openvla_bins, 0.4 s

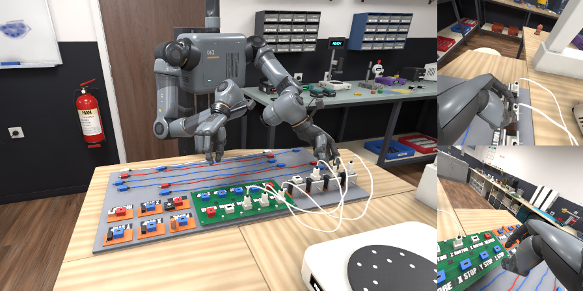R -15 39 729, 5 99 11, -66 11 -74, 10, tips 17 28 123, 25 65 125, 6 44 75, -13 40 67. L 340 59 752, 17 93 -33, -77 -9 -63, 4, tips 12 -32 123, 25 -60 125, 6 -45 63, -14 -43 56. Base. Camera 444, -1 -91 -41

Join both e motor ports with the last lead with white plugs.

107 126 136 131 80 152 28 128 128 128 128 128 128 128 128 128 128 128 128 121 100 147 138 152 132 29 131 130 128 129 124 128 128 129 135 128 130 135 128 128 128
